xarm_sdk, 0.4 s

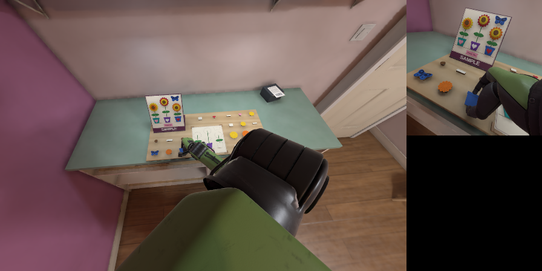R 436 -227 25, 23 29 -93, 82 -58 3, 19, tips 16 23 124, 15 69 125, 7 44 71, -10 40 62. Base. Head -46 57. Camera 97 -50 756, 37 -39 -84, -72 -69 0
arm.set_servo_cartesian([435.8, -226.9, 25.0, 178.3, -21.6, 55.5])
arm.set_gripper_position(165)
arm.move_thumb(15.5, 22.8, 123.7)
arm.move_index(15.3, 69.0, 124.8)
arm.move_middle(6.7, 43.9, 70.7)
arm.move_ring(-9.9, 40.4, 62.3)
base.move(0.0, 0.0, 0.0)
head.move(-46.3, 57.5)

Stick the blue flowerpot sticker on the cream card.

arm.set_servo_cartesian([435.8, -228.3, 26.0, 178.2, -21.5, 55.5])
arm.set_gripper_position(33)
arm.move_thumb(15.4, 34.8, 121.4)
arm.move_index(16.6, 57.8, 122.5)
arm.move_middle(6.8, 43.9, 65.7)
arm.move_ring(-9.9, 40.9, 58.0)
